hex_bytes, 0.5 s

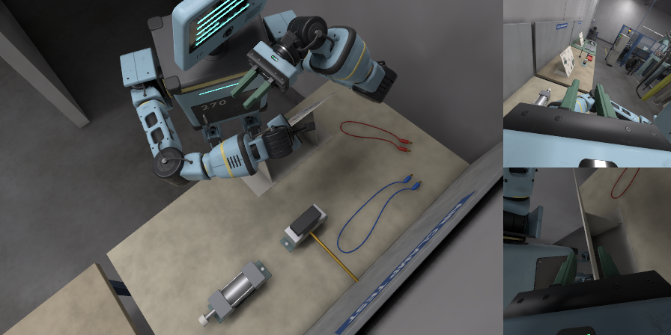R 59 843 546, 22 69 69, 55 50 -67, 41. L -65 534 427, -72 21 -66, -69 -13 71, 30. Base. Camera 1134, -7 90 43, 100 8 0

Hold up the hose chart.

83D802834800800800A1B800800800800800800BA2800800800
